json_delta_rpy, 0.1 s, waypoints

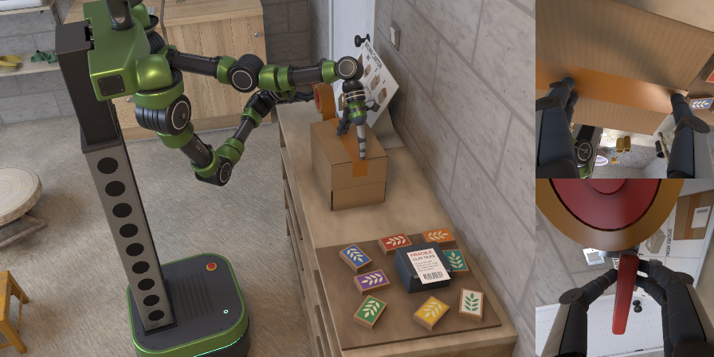R 673 108 223, 98 -16 -8, -7 6 -100, 17, tips 0 -16 145, 12 20 147, -12 15 146. L 644 -265 207, -10 1 -100, 2 -100 -1, 126, tips 0 75 145, 12 -75 146, -12 -74 147. Base. Camera 26 -1567 1193, 19 77 -61, 95 -30 -8

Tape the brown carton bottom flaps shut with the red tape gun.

{"right": {"position": {"x": -4.8, "y": -35.7, "z": 70.7}, "rotation": {"roll": 20.5, "pitch": -2.8, "yaw": -1.1}, "grip": 0.01, "thumb": {"thumb_x": 0.0, "thumb_y": 17.0, "thumb_z": -7.0}, "index": {"index_x": 0.0, "index_y": -23.6, "index_z": -9.1}, "middle": {"middle_x": 0.0, "middle_y": -15.2, "middle_z": -6.0}}, "left": {"position": {"x": -0.9, "y": 1.2, "z": -4.7}, "rotation": {"roll": 0.5, "pitch": 0.2, "yaw": -0.2}, "grip": 0.93, "thumb": {"thumb_x": 0.0, "thumb_y": -2.0, "thumb_z": 1.6}, "index": {"index_x": 0.0, "index_y": 1.4, "index_z": 0.7}, "middle": {"middle_x": 0.0, "middle_y": 0.4, "middle_z": 0.1}}}
